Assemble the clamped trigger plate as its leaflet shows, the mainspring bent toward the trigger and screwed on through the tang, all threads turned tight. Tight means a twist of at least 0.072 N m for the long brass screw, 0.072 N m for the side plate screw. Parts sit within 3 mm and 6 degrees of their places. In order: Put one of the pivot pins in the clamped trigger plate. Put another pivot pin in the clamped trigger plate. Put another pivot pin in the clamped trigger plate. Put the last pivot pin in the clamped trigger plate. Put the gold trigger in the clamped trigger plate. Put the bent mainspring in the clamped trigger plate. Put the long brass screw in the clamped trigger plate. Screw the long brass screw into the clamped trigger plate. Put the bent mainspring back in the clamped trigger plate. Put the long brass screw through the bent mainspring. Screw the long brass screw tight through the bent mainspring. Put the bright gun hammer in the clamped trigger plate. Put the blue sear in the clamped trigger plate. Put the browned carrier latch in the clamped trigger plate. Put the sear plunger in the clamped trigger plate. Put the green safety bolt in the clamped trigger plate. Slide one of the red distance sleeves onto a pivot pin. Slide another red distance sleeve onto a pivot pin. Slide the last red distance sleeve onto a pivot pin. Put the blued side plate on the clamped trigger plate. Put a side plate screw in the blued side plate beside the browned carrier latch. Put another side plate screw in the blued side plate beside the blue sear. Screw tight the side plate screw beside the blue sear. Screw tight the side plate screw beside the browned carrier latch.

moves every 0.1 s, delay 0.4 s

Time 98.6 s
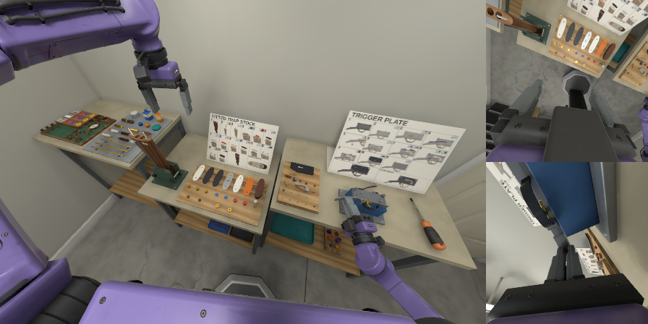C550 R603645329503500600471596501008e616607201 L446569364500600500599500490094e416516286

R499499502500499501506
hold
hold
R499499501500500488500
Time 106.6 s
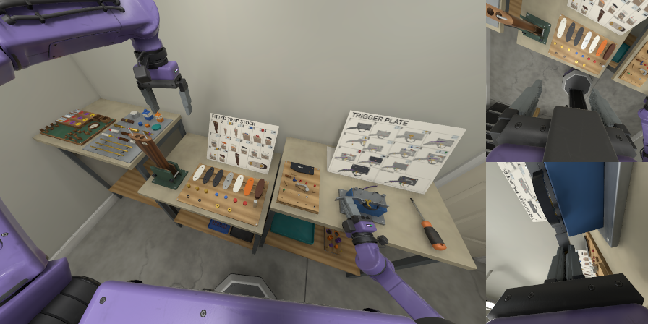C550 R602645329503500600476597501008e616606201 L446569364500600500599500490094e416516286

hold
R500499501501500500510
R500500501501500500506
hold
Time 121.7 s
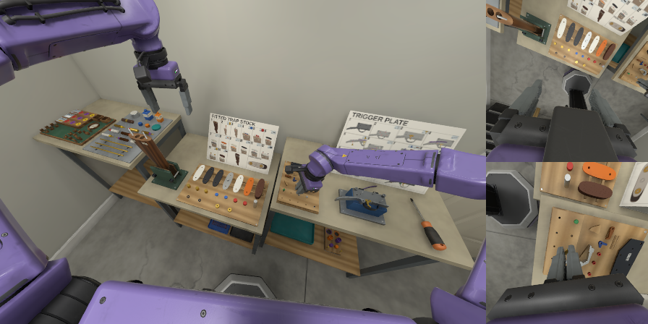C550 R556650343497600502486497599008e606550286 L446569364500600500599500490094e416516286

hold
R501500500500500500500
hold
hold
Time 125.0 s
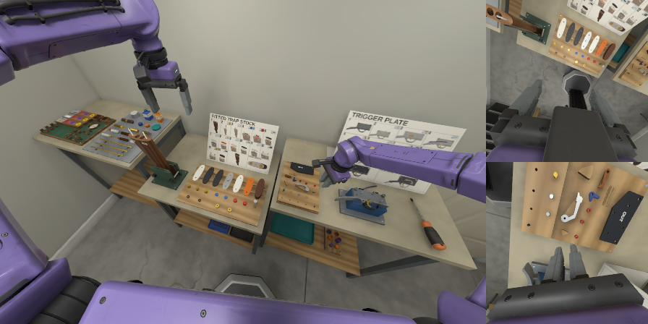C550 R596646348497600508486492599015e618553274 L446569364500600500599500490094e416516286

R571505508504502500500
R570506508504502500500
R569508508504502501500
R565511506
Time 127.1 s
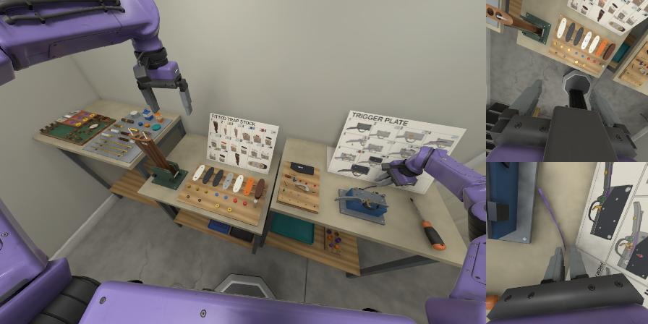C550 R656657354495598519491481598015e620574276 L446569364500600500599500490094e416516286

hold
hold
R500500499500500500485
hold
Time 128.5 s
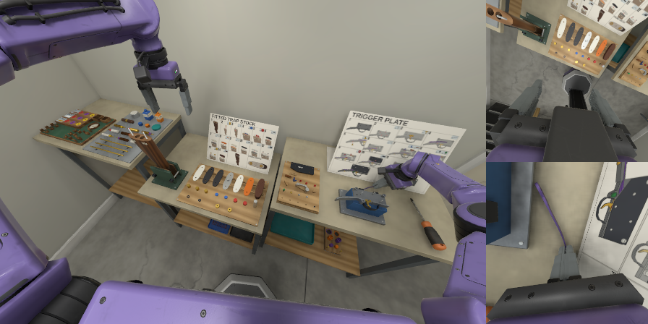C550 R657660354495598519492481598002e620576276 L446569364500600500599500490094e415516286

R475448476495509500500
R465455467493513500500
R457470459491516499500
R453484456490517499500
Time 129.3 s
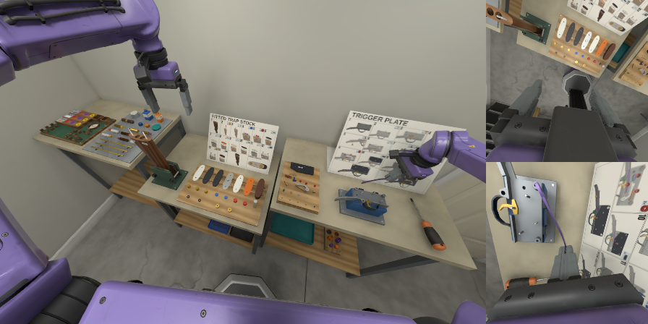C550 R641632340500600509511491599002e629555255 L446569364500600500599500490094e416516286

R489513489
R495507495
hold
hold
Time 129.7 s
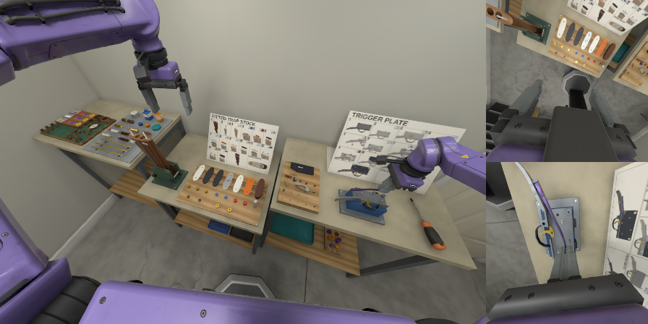C550 R630635330501600502525498597002e631556248 L446569364500600500599500490094e416516286

hold
R500504501
R500508502
R500511501
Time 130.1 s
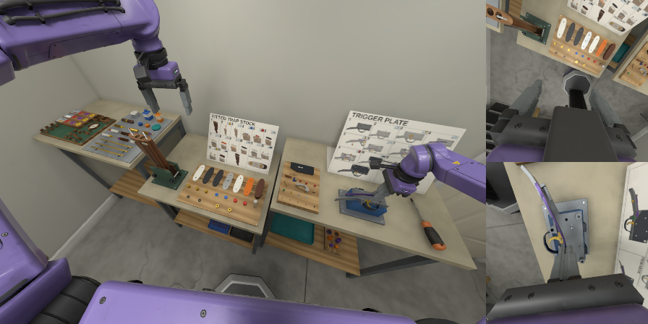C550 R628638328500600500528500596002e631557248 L446569364500600500599500490094e416516286

R500510501
R500507500
hold
hold
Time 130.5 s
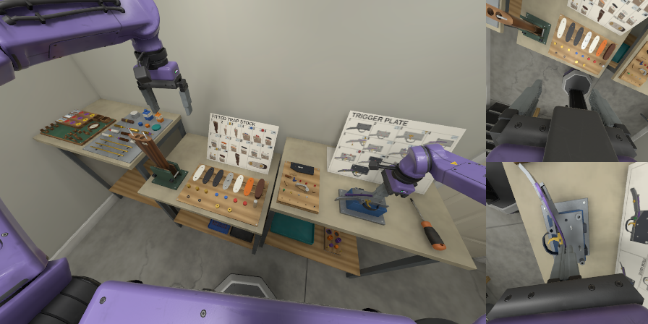C550 R628640328500600500528500596002e631557249 L446569364500600500599500490094e416516286

hold
R500501499
R500502498
R500503498500499500500
R500504499
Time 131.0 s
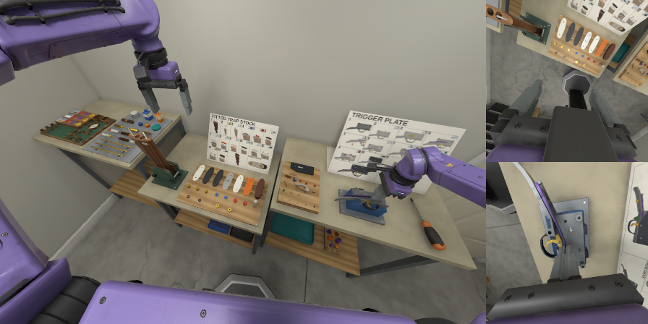C550 R629642328500600500528500596002e631558249 L446569364500600500599500490094e416516286

R500504500
R500504500
R500503500
hold
hold
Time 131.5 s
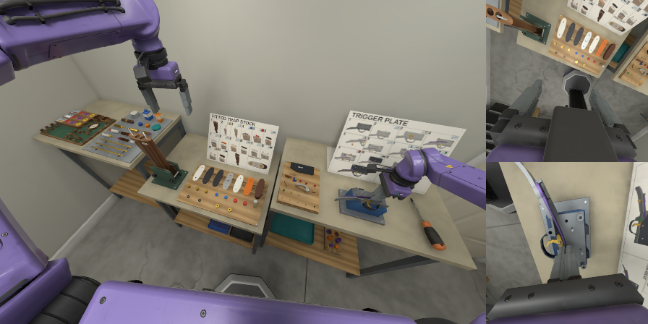C550 R629643328500600500527500596002e631558249 L446569364500600500599500490094e416516286

hold
R499500499499500500510
R499500499499500500506
hold
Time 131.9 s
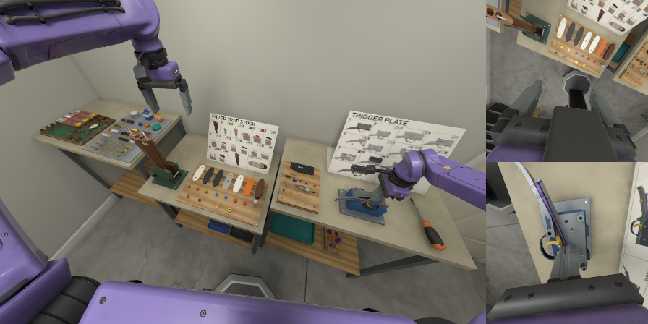C550 R629644328500600500527500596002e631558250 L446569364500600500599500490094e416516286

hold
hold
R499500498500500500500
hold
hold
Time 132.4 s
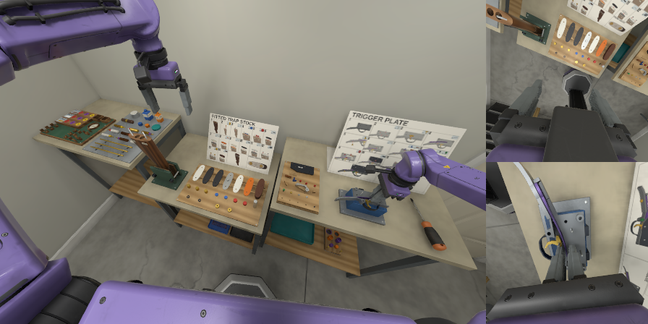C550 R629644328500600500527500596011e630558250 L446569364500600500599500490094e415516286

R500496500
R500489501
R494483502500499500500
R483481503500497500500
R467483506500494500500
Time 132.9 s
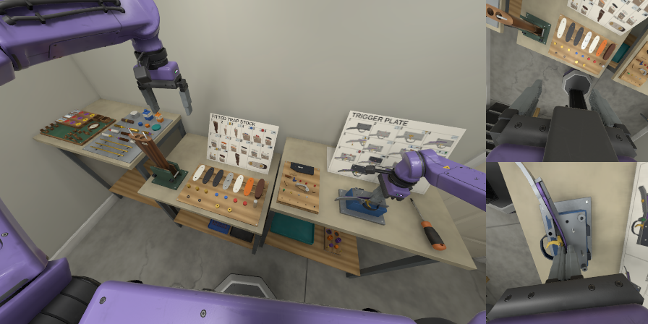C550 R628644328500600500527500596005e631558250 L446569364500600500599500490094e416516286

R452489510500492500500
R440495513500490500512
R434501514500489500500
R431505514500488500500
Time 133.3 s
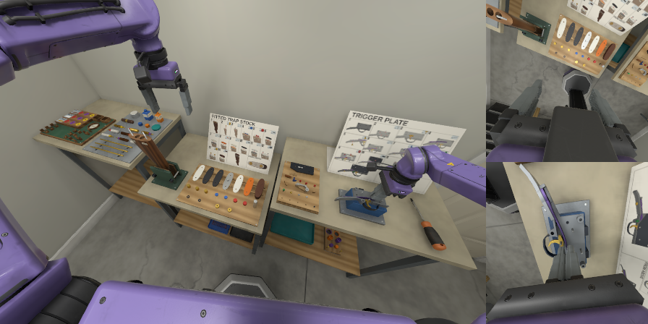C550 R625639329500600500525500597005e630556250 L446569364500600500599500490094e415516286

R430508514500488500500
R430511514500488501500
R431513515500488501500
R432516514500488501500
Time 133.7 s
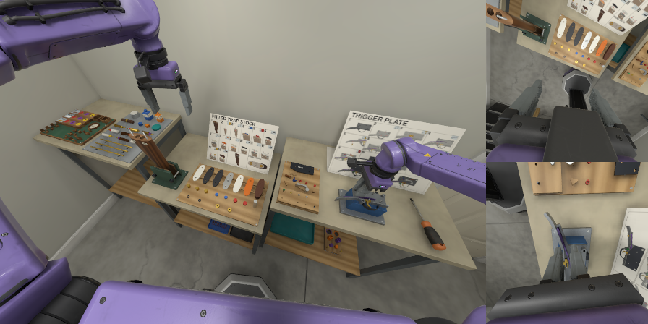C550 R605637333501600500513500599017e625551260 L446569364500600500599500490094e416516286

R433518514501488501500
R438520513501489501500
R446521511501490501500
R458522509500492501500
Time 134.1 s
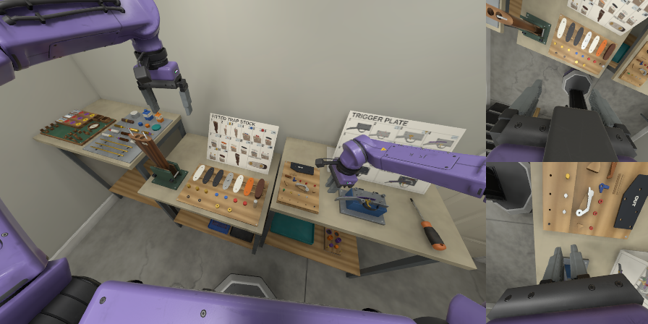C550 R578642339501600499497501600017e616549275 L446569364500600500599500490094e416516286

R470522507500495501500
R483519505
R492511502501499500500
hold
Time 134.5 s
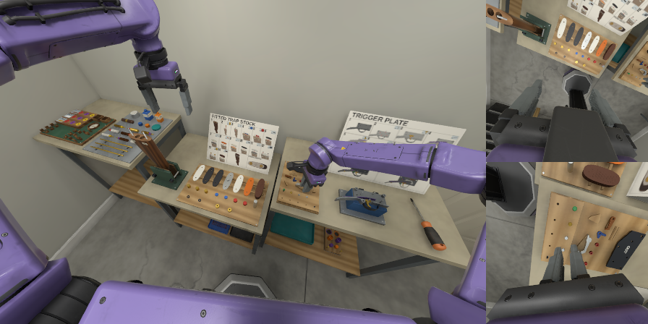C550 R559649343501600499484501599017e605552287 L446569364500600500599500490094e416516286

hold
R500500500
hold
R500503501
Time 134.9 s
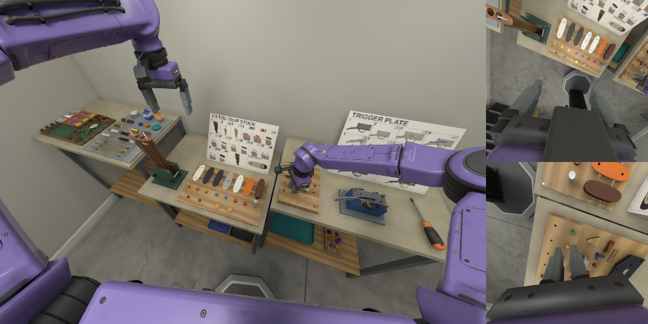C550 R554654344501600500482500598017e601554291 L446569364500600500599500490094e416516286

R500509501
R500514500
R500515500
R500511500
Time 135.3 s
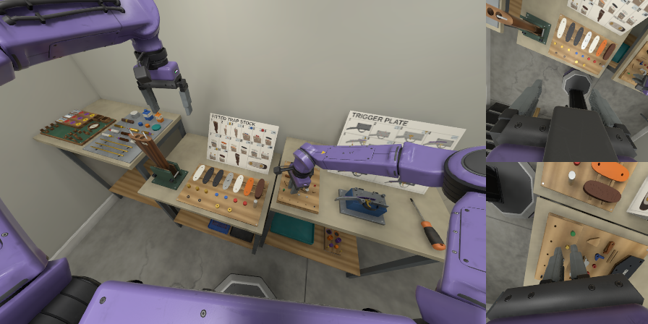C550 R554654344501600500482500598017e602555291 L446569364500600500599500490094e416516286

hold
hold
hold
R500500500500500501483
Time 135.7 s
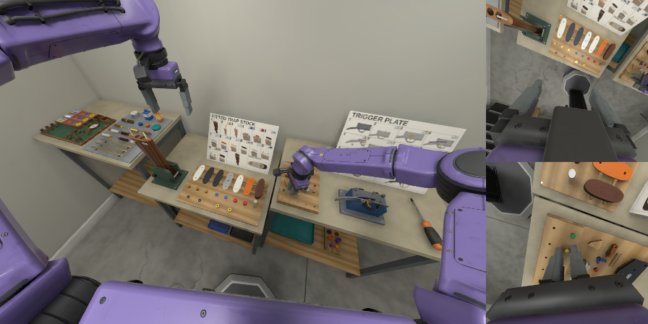C550 R554658344501600500482500598017e601557292 L446569364500600500599500490094e416516286

R500500500
hold
hold
hold
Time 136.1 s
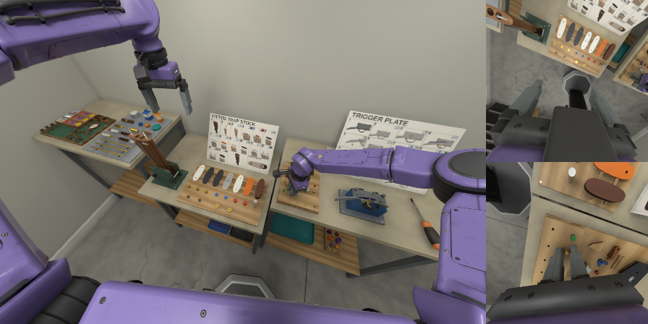C550 R554659344500600500482500598008e601558292 L446569364500600500599500490094e416516286

hold
R500493500
R500485499
R503474497501502502500
R507469492503504504500
R514472487506509508500
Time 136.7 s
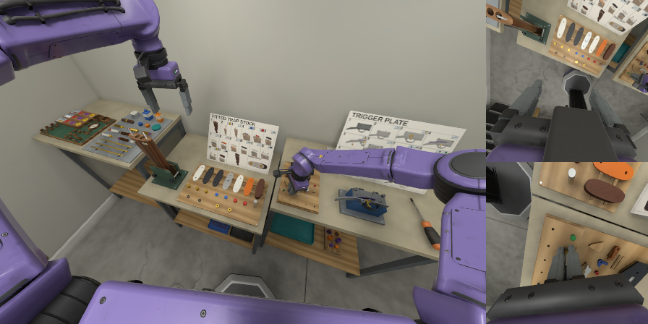C550 R554659344500600500482500598008e601557292 L446569364500600500599500490094e416516286

R520480481508512511500
R523488478509514513500
R523493478509514514500
R521496479510514514500
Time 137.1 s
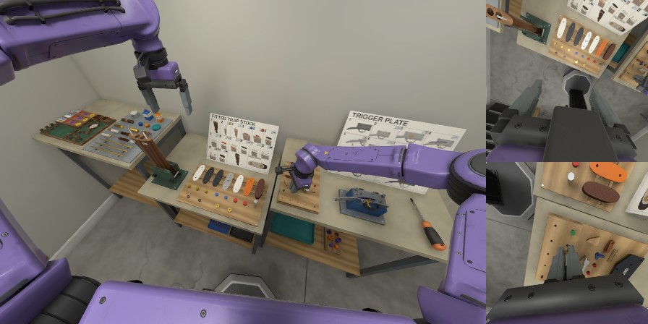C550 R556649342496600504487496599008e608553286 L446569364500600500599500490094e416516286

R520497481510514513500
R519497483511514512500
R518496484511513512500
R517497485510513512500
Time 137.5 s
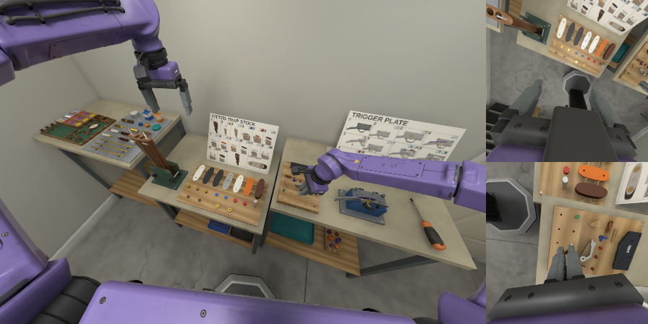C550 R563646336483597515503485599008e623556268 L446569364500600500599500490094e415516286

R517497486510512511500
R517498488510512510500
R516498489511512509500
R516498489511512509500
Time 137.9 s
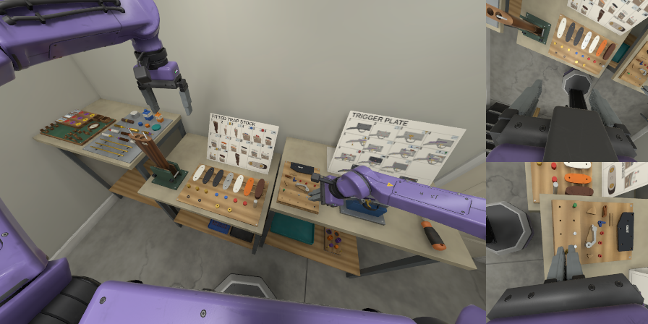C550 R570645329472591532522474594008e632565247 L446569364500600500599500490094e416516286

R517499489512512510500
R518499489513513511500
R519499489514514511500e474538440
R520499490515515511500
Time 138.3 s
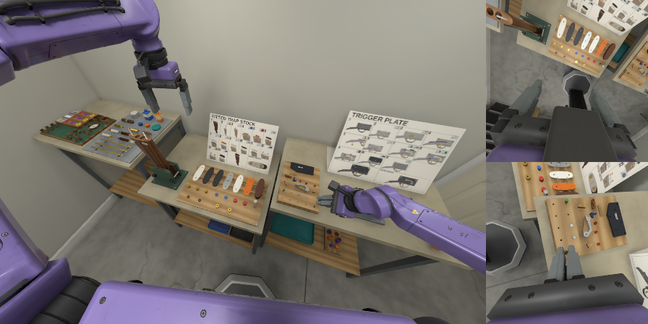C550 R576644325467582547539466586008e633579226 L446569364500600500599500490094e416516286

R522499491517517512500
R524499492521519512500
R525500492523520513500e461518455
R524501493523519511500e474505469
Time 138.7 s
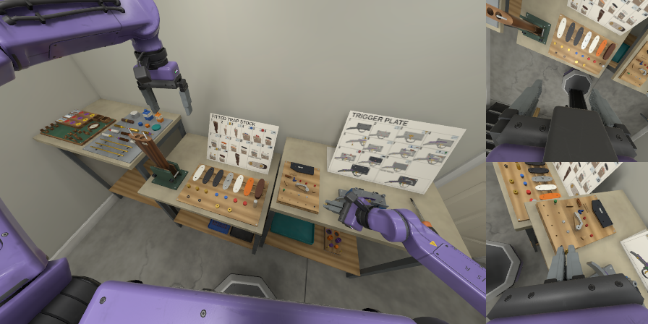C550 R583643321467567567559459570008e625592205 L446569364500600500599500490094e415516286

R522501495521517510500
R520502498520516508500e502491497
R520502501520515507500e505497504
R522503503523517506500e498513505
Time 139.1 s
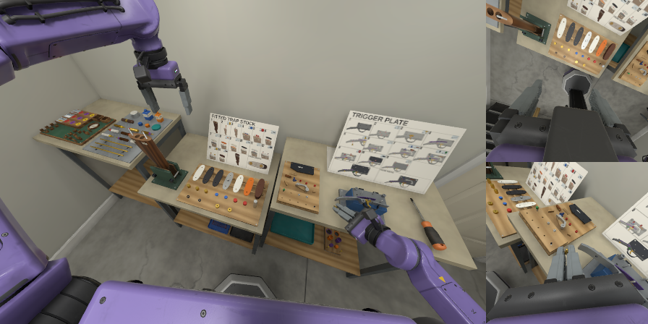C550 R590643318475545585576455546008e613599189 L446569364500600500599500490094e416516286

R522503503525517506500e490527506
R515502501519513504500e488526504
R507501500511507502500e493515503
hold
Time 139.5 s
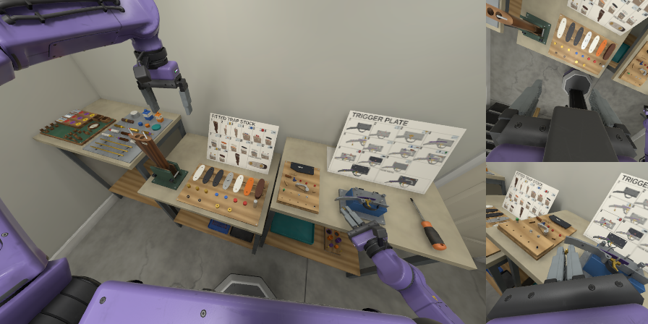C550 R597644318489521597587455519008e613598189 L446569364500600500599500490094e416516286

hold
hold
R500499510
R500499518
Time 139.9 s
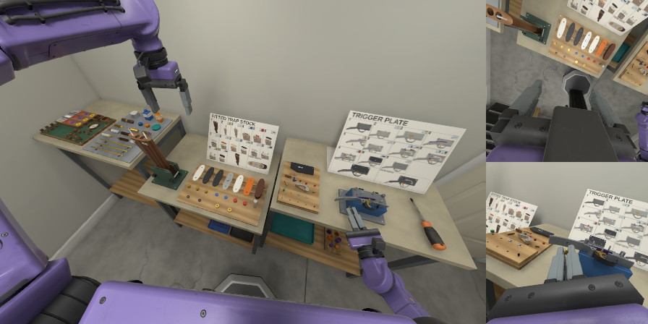C550 R602645318503500600590457498008e610605190 L446569364500600500599500490094e416516286

R500499522
R500500518
R500500513
R500500509
